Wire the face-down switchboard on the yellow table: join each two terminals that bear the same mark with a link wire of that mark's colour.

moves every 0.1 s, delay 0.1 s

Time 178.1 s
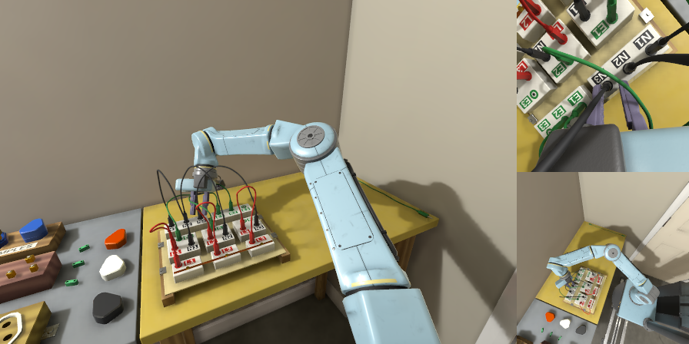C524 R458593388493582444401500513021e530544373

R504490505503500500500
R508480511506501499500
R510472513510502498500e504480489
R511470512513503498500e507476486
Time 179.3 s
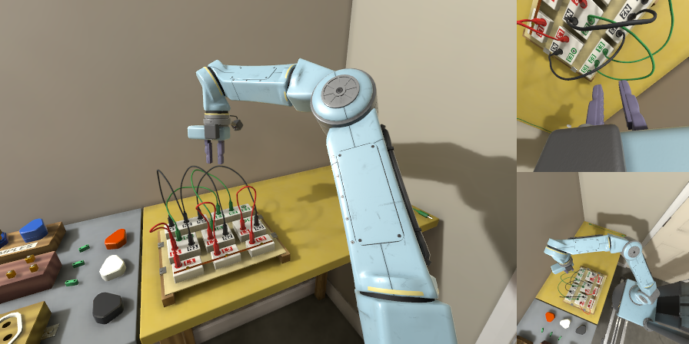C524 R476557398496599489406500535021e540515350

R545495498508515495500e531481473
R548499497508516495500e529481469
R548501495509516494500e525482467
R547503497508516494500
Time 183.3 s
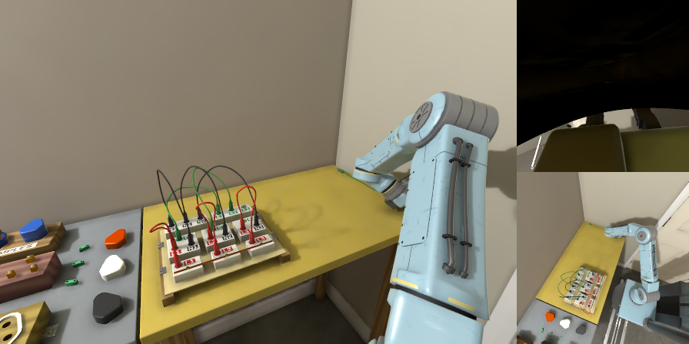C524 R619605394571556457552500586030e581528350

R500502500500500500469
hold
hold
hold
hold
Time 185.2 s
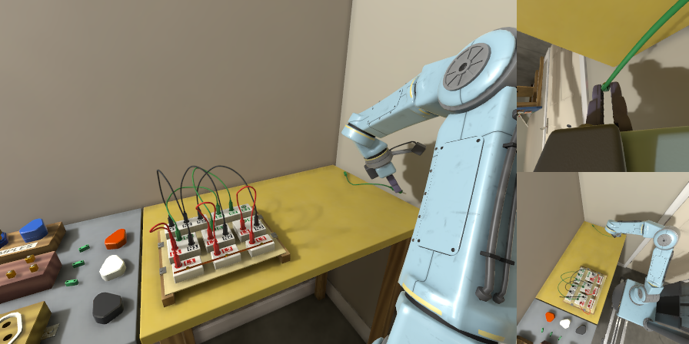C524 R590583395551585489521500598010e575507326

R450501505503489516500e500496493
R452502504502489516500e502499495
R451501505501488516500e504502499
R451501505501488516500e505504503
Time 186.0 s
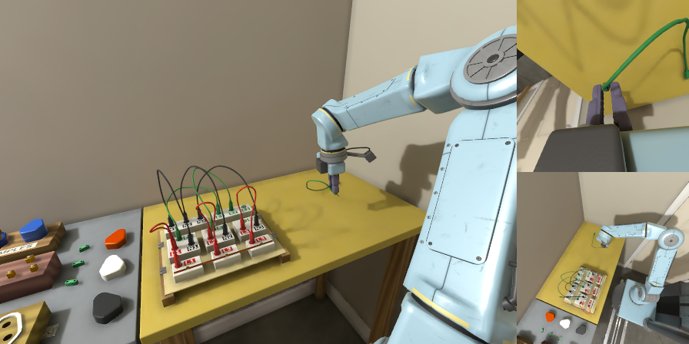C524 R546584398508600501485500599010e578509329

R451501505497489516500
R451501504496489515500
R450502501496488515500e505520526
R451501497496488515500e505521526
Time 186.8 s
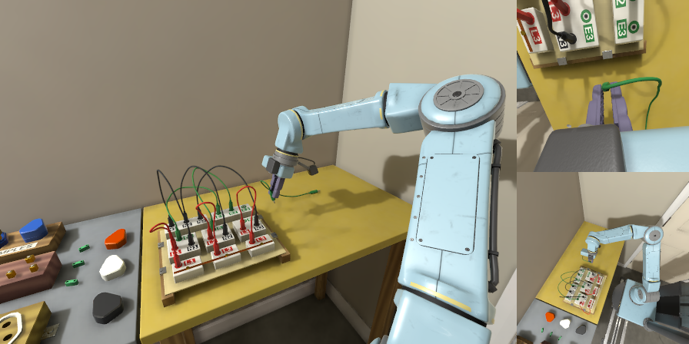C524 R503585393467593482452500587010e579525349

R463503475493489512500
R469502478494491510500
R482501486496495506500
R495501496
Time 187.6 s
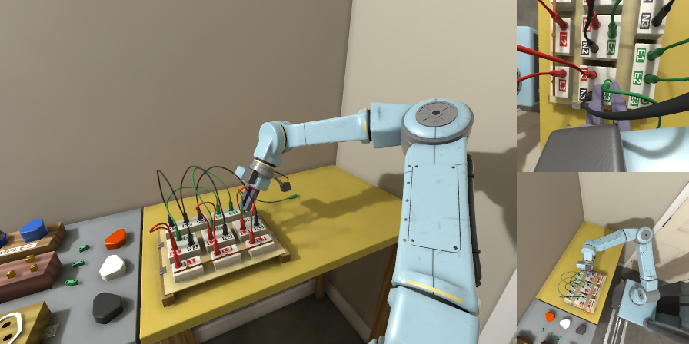C524 R488586382456583466439500579009e578531355

hold
R500503500
R499506499
R499509499
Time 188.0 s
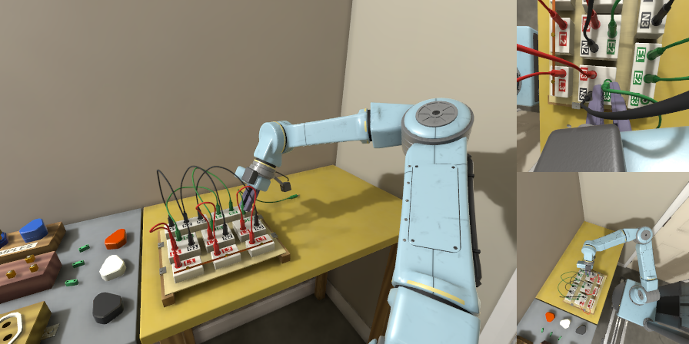C524 R488587382456583466439500579009e578532355

R500511500
R500507500
hold
R500502499
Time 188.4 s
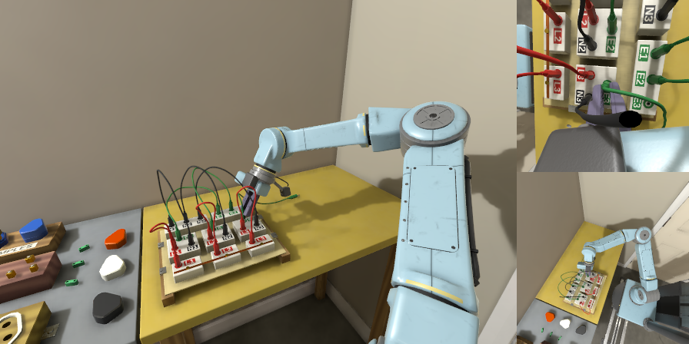C524 R488590382456583466439499579009e579533356

R500502499499499500500
hold
hold
R500506499
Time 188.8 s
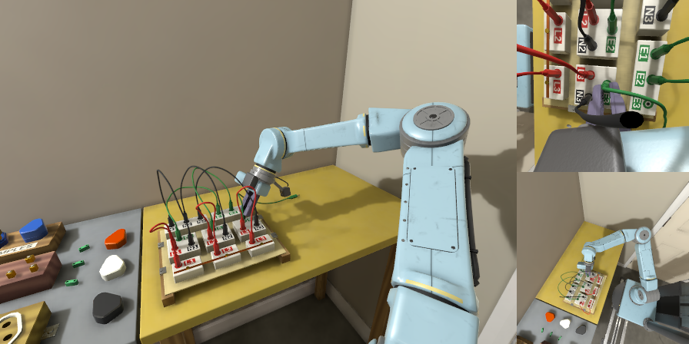C524 R488590382455583466439500579009e579533357

R500510499
R500511499
R500513499
R500512499
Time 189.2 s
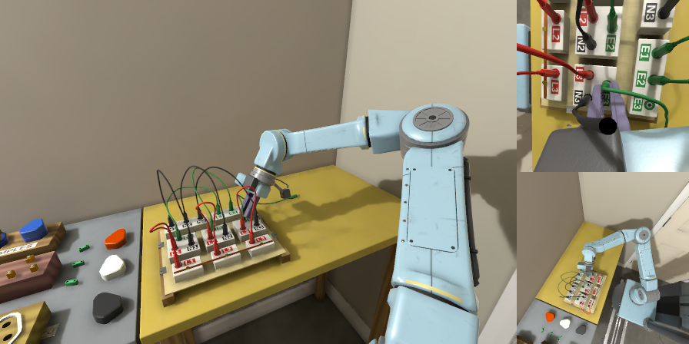C524 R488592382455582466439499579009e579535357

hold
R500504499500500498500
R500499499
R500498499
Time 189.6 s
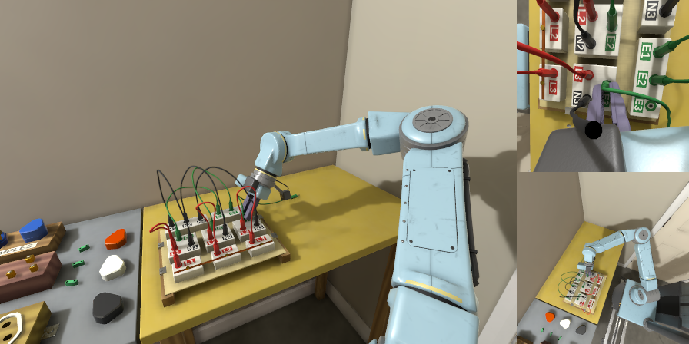C524 R488592382455582466439499579009e579534357

hold
hold
R501500499
R501502499500500500513
hold
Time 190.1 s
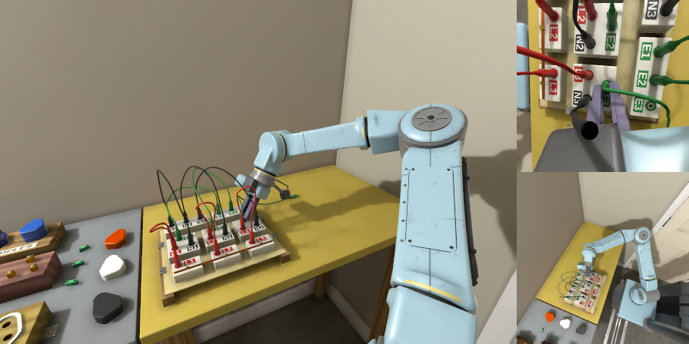C524 R488592382456583466439499579009e579534357

R501502499
hold
R502498500
R509485504e505498495
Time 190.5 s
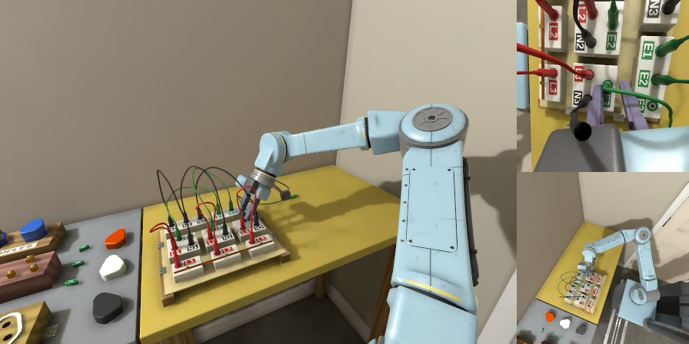C524 R489593381456583466439500579022e579534357

R517471508500500500508
R521461512500500499500
R521459514502500497500
R517466513506500492500
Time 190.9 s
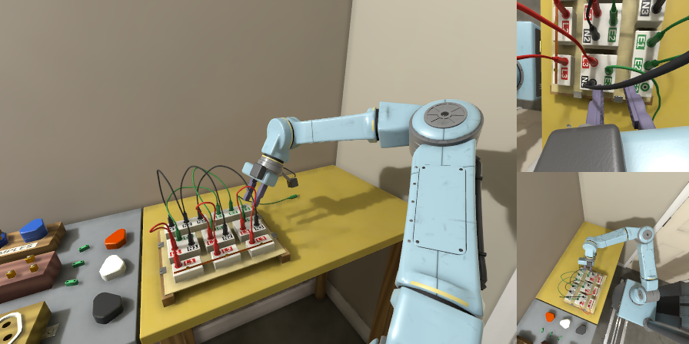C524 R496579386457584466439500579030e581529351

R514475511509500487500
R513483511510500484500
R515489514511499484500
R516497517512499484500
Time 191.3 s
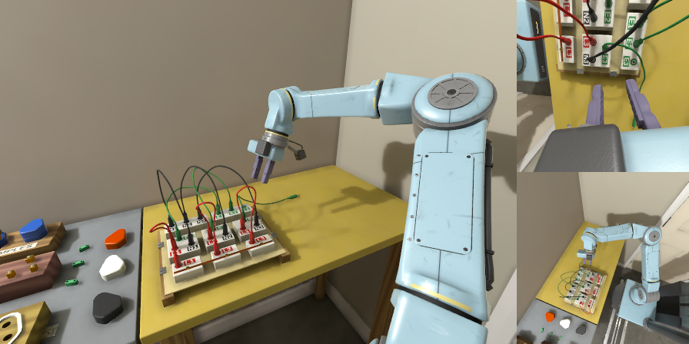C524 R502569391474594479439500579030e573517344

R515506517511500485500
R515512517511500484500
R513515515511500484500e486493499
R511516514512500484500e487495500
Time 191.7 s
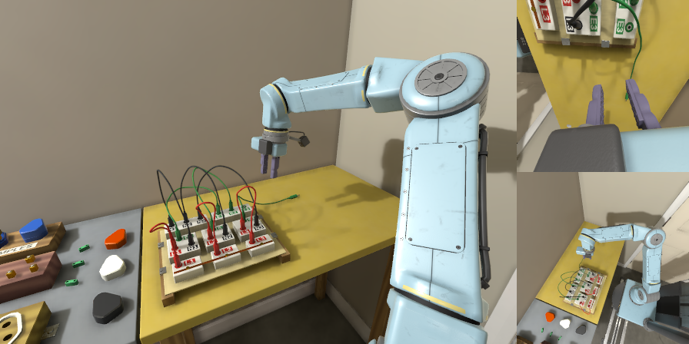C524 R509572399496600496439501579030e566513342

R511516515512500484500
R511516514511500485500
R512517514511500484500
R512516515512499484500
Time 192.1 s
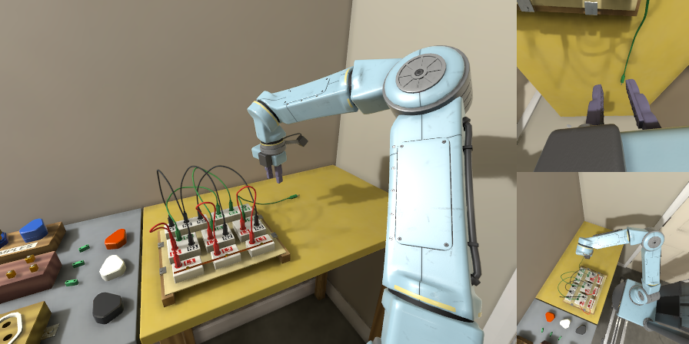C524 R514579406519597514439500579030e559511342

R511515515512499484500
R512516514511500485500
R511516515511500485500e486505510
R512515515512500484500e486507512
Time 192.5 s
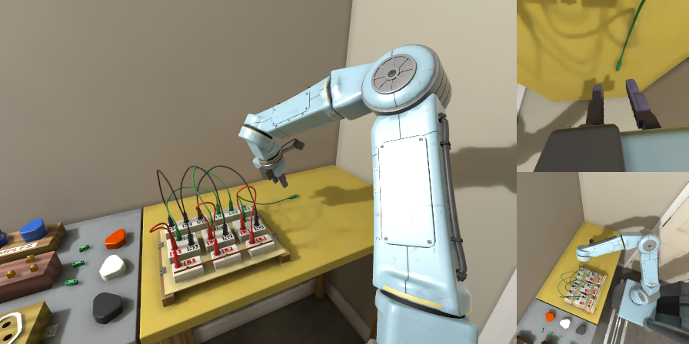C524 R519586412541586531439500579030e552512345

R511514514511500485500
R506508508506500491500
R502503502502500497500
R501500500
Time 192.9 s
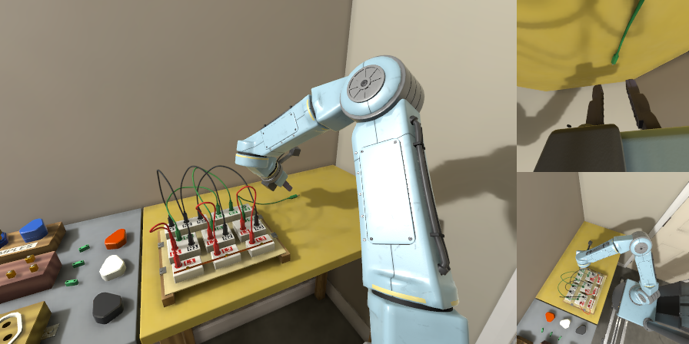C524 R522591417554573541439500579030e547514348

hold
hold
hold
R505508508502504496491
R510515516504509493500
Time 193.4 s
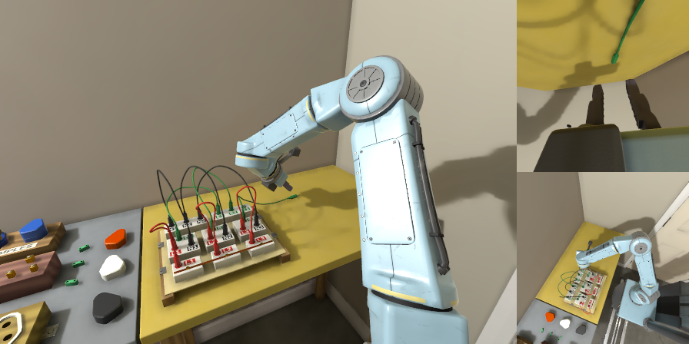C524 R522591418554573542439500579030e546515350

R511520521505511492500
R512518519505511491500
R510519514504510491500
R507518508504508493500
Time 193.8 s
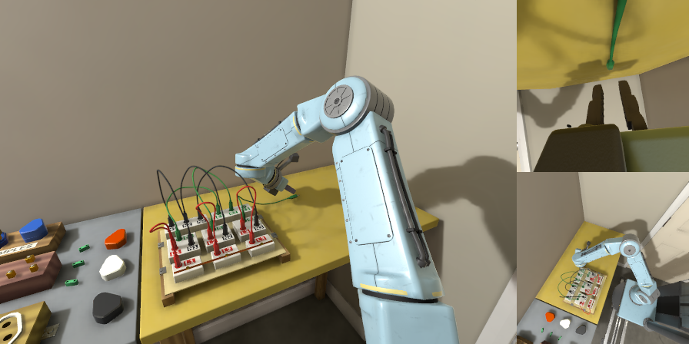C524 R527599426569562536453501588021e539524359

R504515504502504496500
R502512502
R500506499500500500500
R500502499e503502502
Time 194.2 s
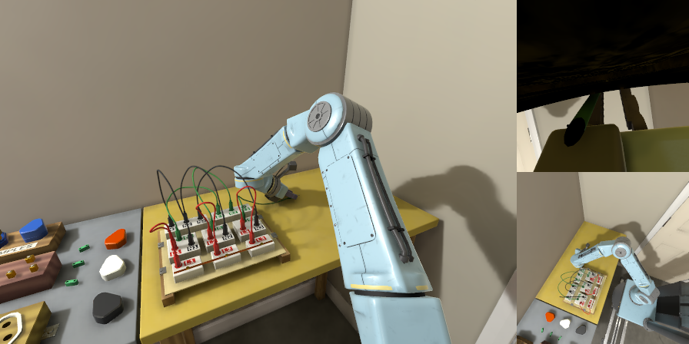C524 R529605428574558534458500591021e536528363

R500502500500500500500
R500502500500500500490
R500502500499500500490
R500502500499500500481
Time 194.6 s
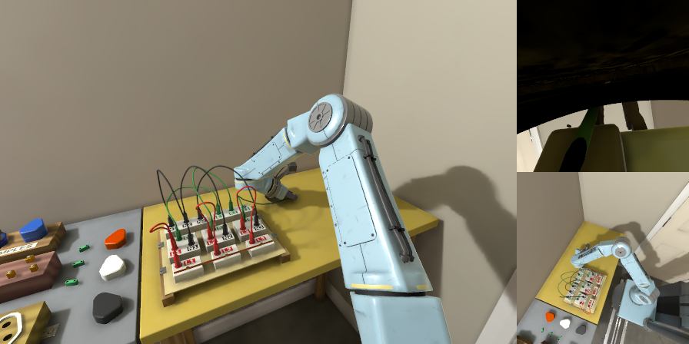C524 R529605428575557534458500591014e537528363

hold
hold
hold
hold
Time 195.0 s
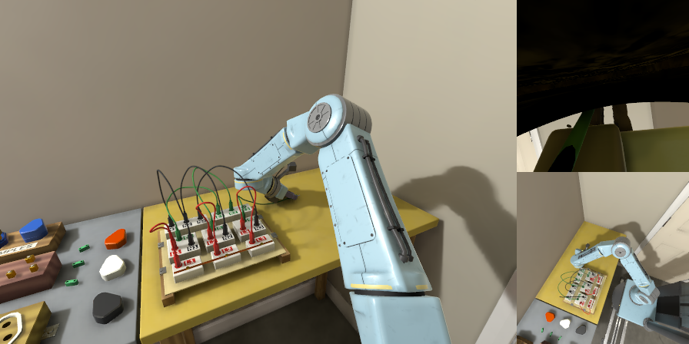C524 R529605428575557534458500591010e537529363

hold
R497492497497499506500
R494482495495498511500
R493477495494497514500
R492479496493497515500
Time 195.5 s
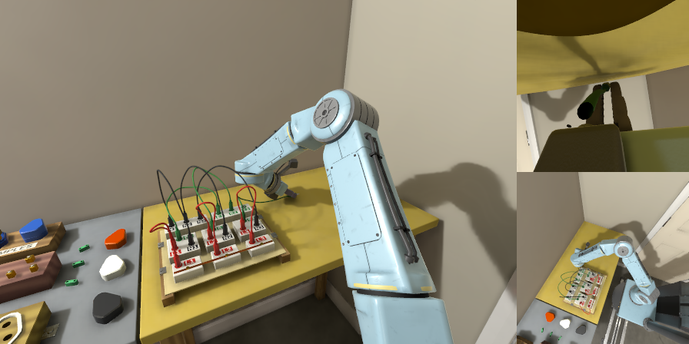C524 R527600426568566533456500590010e542523359

R493479496493497516500e523489487
R493479496493496516500e524492488
R494480496492496516500
R493479496491497516500
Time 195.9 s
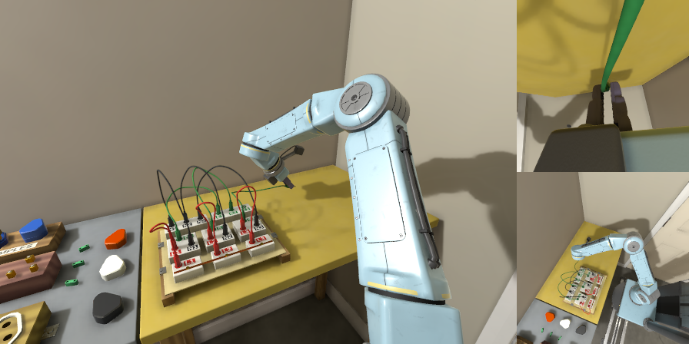C524 R524591424548583527451500587010e551519354

R493479496492497516500
R492479495492497516500
R491480495491496516500
R490481495491496516500
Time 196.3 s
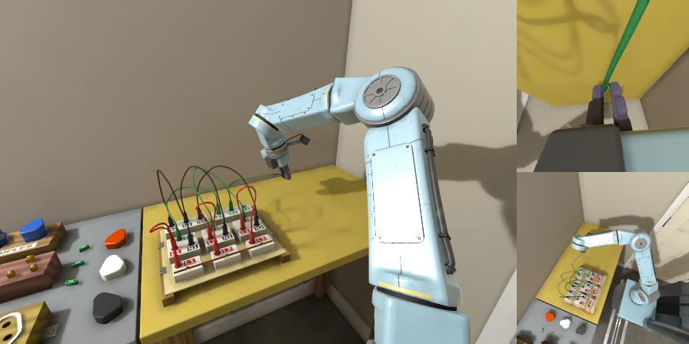C524 R521581422526595516447500585010e557518351

R489483493490497515500
R488484492490497515500e510506503
R485486491490496515500e511508505
R485488490490496515500
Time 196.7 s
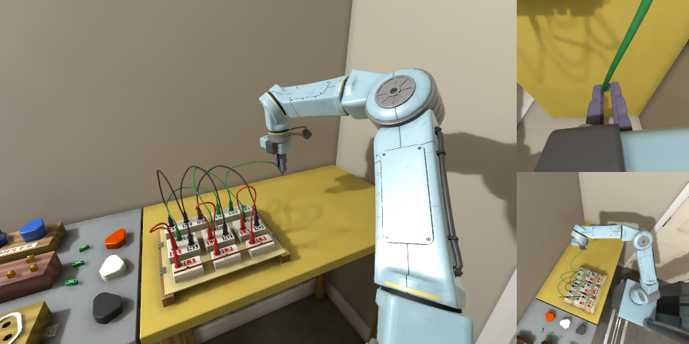C524 R515574419503600502442500582010e562520352

R483490490490497514500
R482492489490497514500
R481495488489497514500
R481497488489497515500
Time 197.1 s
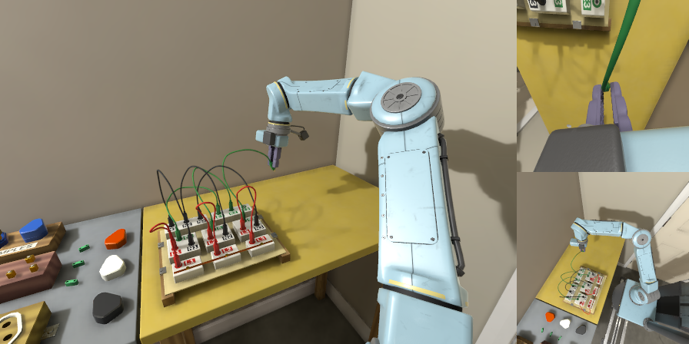C524 R508570414482597486438500578010e564524355

R480499488489496514500
R479500487489496514500
R478502486490497513500
R476506484491498511500e506517511
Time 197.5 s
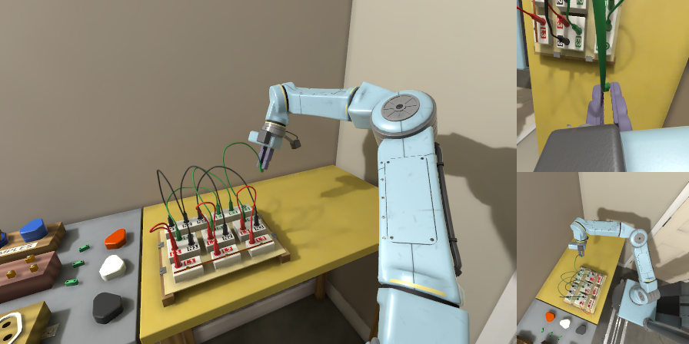C524 R499569408464588468433500575010e566530360

R473517483494499506500e504515510
R473528484
R482532488
R493532495
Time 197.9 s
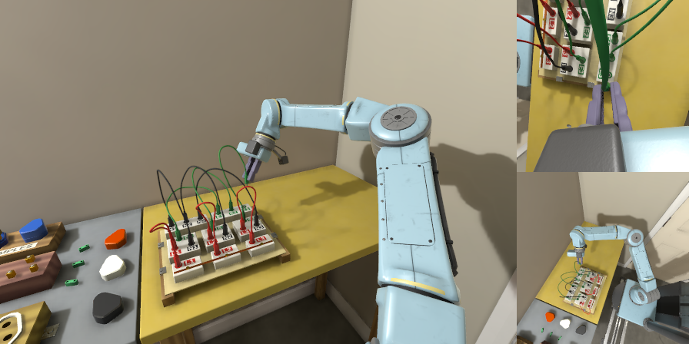C524 R488578400459582461432501573010e567536363

R500519500
R500506500
hold
hold
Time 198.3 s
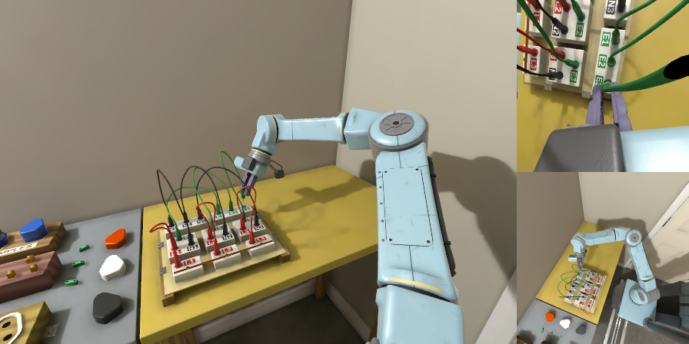C524 R487585400458582461432500574010e568538364

R500505500
R499510499
R499513499
R500513500
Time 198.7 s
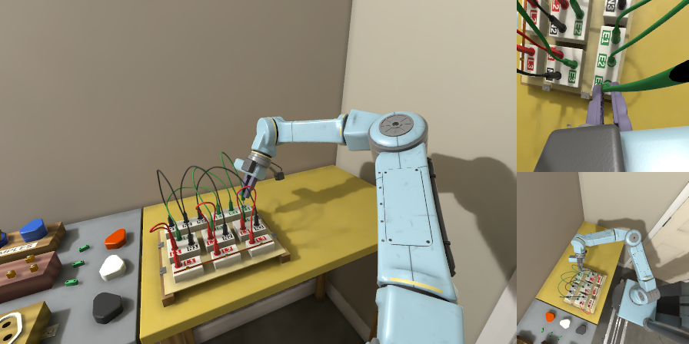C524 R487588399458582461432500574010e569539365

R501512500
R500511500
R500511500
R500513501
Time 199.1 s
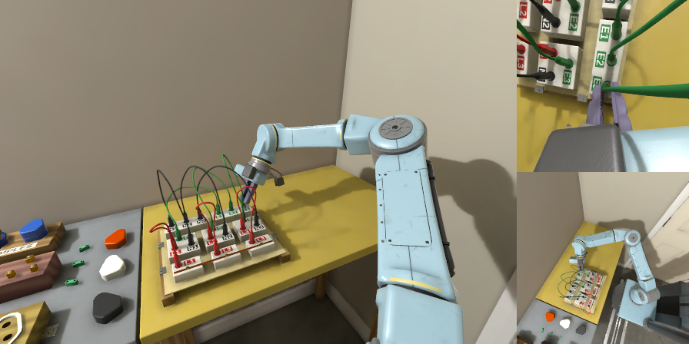C524 R487592399458582461432500574010e569541366

R500512501
hold
R500504500
R500500500
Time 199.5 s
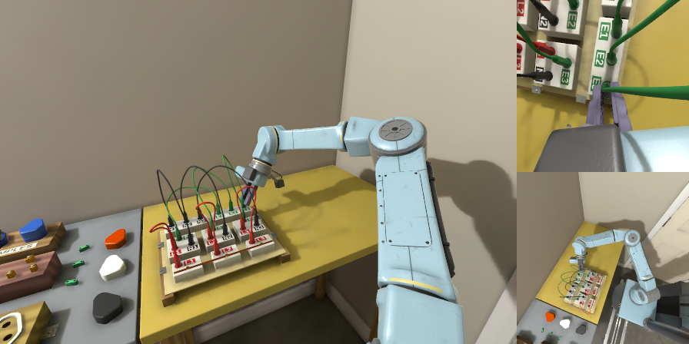C524 R487593399457581461432500574010e570541366

R500498500
hold
hold
hold
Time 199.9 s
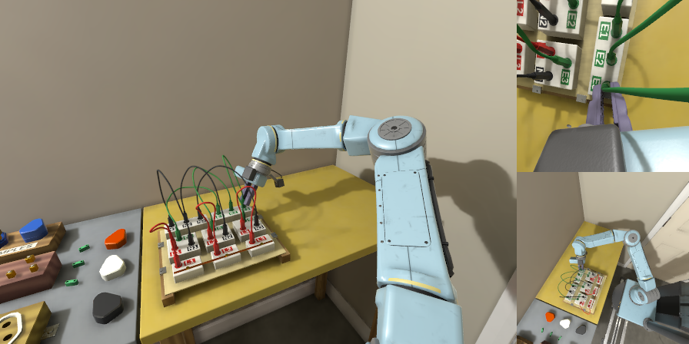C524 R487593399458582461432500574010e569541366

R501500500
R501502499500500500512
hold
hold
hold
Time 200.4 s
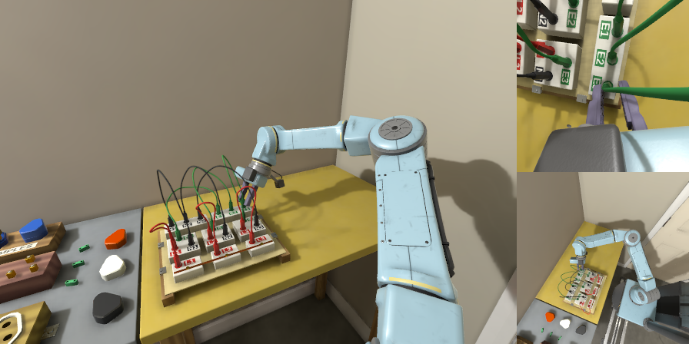C524 R487593399458582461432500574022e570541366

R502499501
R509490504501499499500e503497497
R515479509503499498537e501491494
R516470516504499496500e493485493
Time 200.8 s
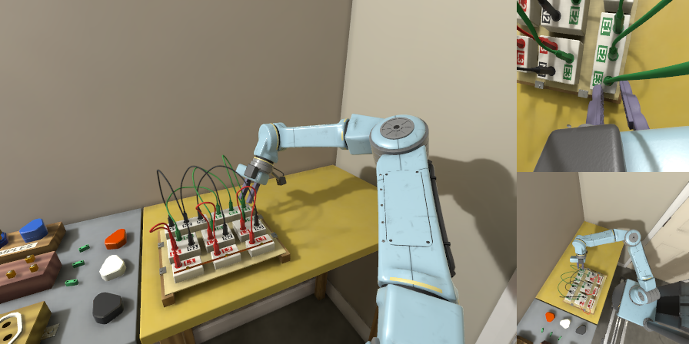C524 R491589401460584463432500573022e570539365

R513464521504498495500e483484495
R508462522503496496500e476487500
R504461522503495497500e471491504
R502463524502495498500
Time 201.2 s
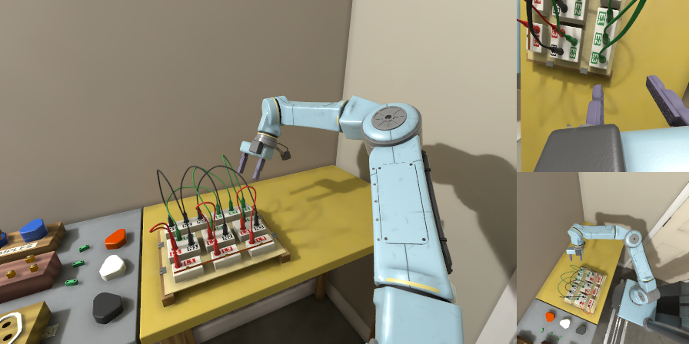C524 R495572411466588466428500570059e561533364

R501466525501496499500
R501477527
R501488527
R500498517
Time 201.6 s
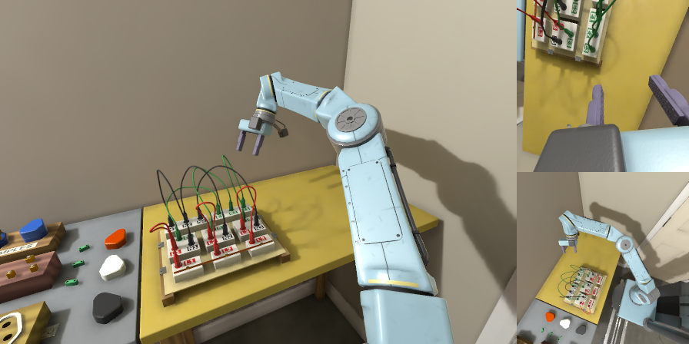C524 R495561422468588465426499567059e544536368

R499500505
hold
R500501500
hold
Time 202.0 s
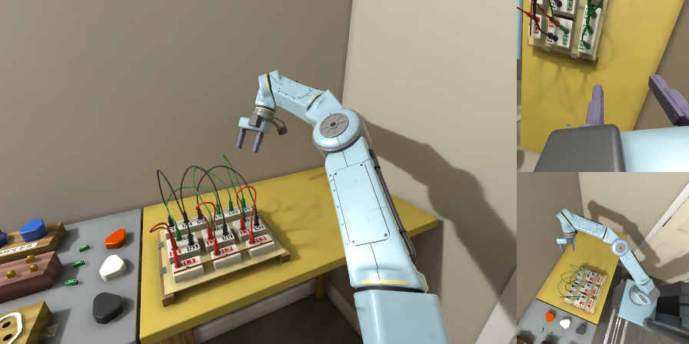C524 R495561424468588465426500567059e542537369

hold
hold
hold
hold
